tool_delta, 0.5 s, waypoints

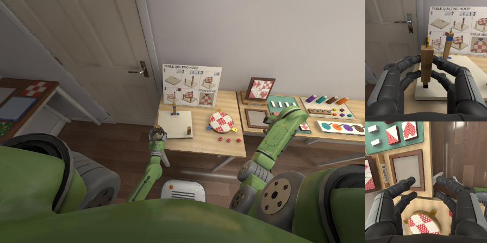R 533 669 361, 25 92 30, -13 34 -93, 41, tips 19 -29 146, 18 28 146, -18 29 146, -18 -29 147. L -154 697 350, -3 14 99, 100 0 3, 15, tips 18 16 144, 18 -15 144, -18 -15 144, -18 15 145. Base. Camera 1650, 0 86 51, 100 0 0

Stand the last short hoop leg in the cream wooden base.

R500500500500500500501t500501500i500500500m500500500r500500500 L482501506497501499485t500467479i500546466m500546465r500453464 B500500500
